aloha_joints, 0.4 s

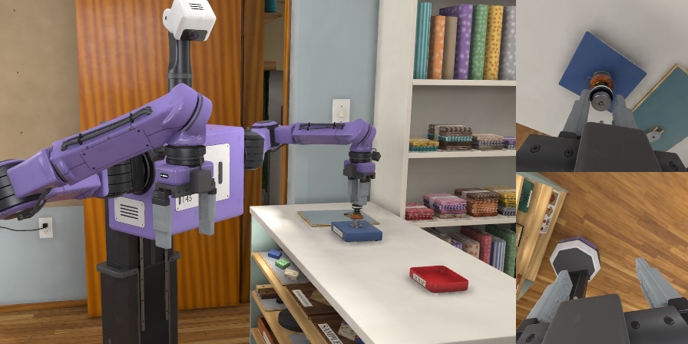R joints 94 77 113 113 40 150 157, 415 -355 232, 0 0 -100, 0 -100 0, 94. L joints 86 121 100 119 -47 -116 -73, 276 551 117, -1 0 -100, -94 33 0, 35. Torso joints 719. Base. Camera 1087 -1041 506, -59 79 -17, 80 61 1
[1.493, 2.119, 1.740, 2.074, -0.813, -2.020, -1.278, 0.37, 1.634, 1.352, 1.965, 1.980, 0.703, 2.615, 2.740, 1.00, 0.719, 0.000, 0.000, 0.000]

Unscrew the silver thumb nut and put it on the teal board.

[1.584, 2.115, 1.684, 2.074, -0.812, -2.081, -1.681, 0.20, 1.635, 1.352, 1.966, 1.982, 0.702, 2.617, 2.741, 1.00, 0.719, 0.000, 0.000, 0.000]
